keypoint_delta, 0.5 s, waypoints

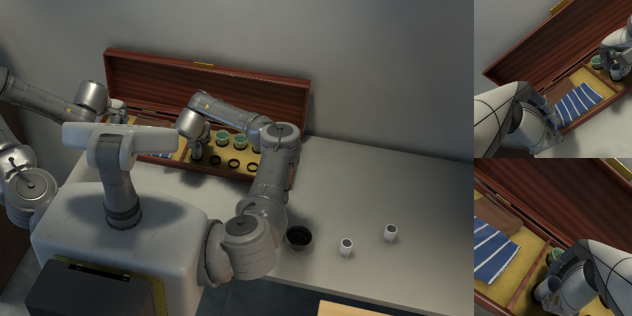R -109 1331 1332, 0 100 0, 24 0 97, 23, tips 15 29 134, 26 69 136, 6 69 135, -11 46 60. L -342 1220 1286, -2 100 -9, -23 -9 -97, 9, tips 17 -38 135, 24 -63 135, 6 -63 136, -11 -64 132. Base. Camera 1382, 1 72 70, 100 -2 0

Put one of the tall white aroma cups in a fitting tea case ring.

R500501500500500496502500504t500497500i500501500m500502500r500499501 L500500500499500496501501505t500500500i500500500m500500500r500500500 B500500500
